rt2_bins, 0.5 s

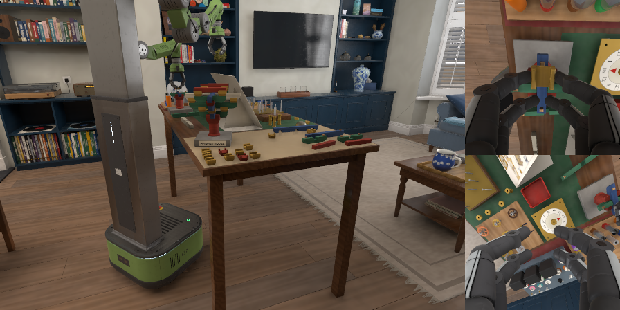R 603 -34 1201, 0 0 -100, -43 90 0, 31, tips 18 -23 147, 18 23 146, -18 23 147, -18 -23 147. L 477 209 990, 0 0 -100, 80 -60 0, 26, tips 18 21 146, 18 -21 146, -18 -11 143, -18 11 143. Base. Camera -887 -1153 1158, 78 53 -33, 56 -83 -1

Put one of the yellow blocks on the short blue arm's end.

0 128 128 128 128 128 128 192 128 128 128 128 128 128 128 128 128 128 128 128 132 134 117 129 127 128 234 128 128 128 128 128 128 128 128 128 128 128 128 128 128 128
